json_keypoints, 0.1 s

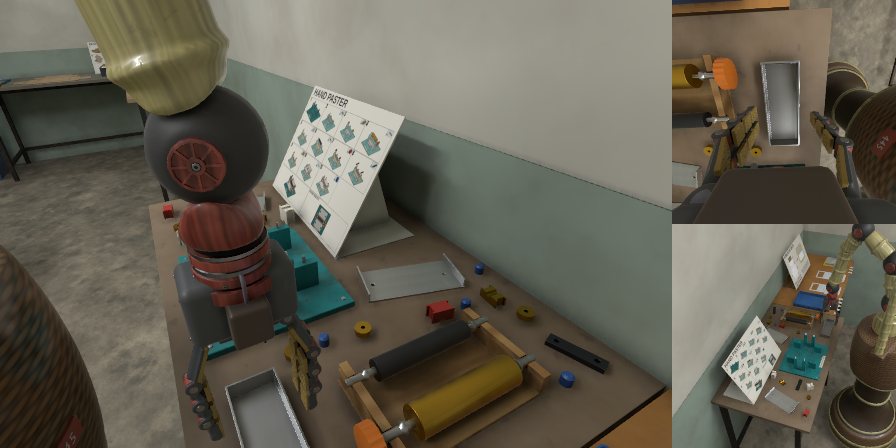R 412 10 78, 0 0 -100, -92 -38 0, 84. Base. Camera 484 -253 433, 5 87 -49, 100 -7 -3
{"arm": {"points": [411.6, 10.2, 197.7, 460.2, 30.0, 77.8, 363.8, -9.9, 77.6]}, "base": [0.0, 0.0, 0.000]}

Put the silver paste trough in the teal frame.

{"arm": {"points": [414.5, 9.4, 182.9, 462.9, 29.1, 63.0, 366.5, -10.8, 62.8]}, "base": [0.2, 0.0, 0.000]}
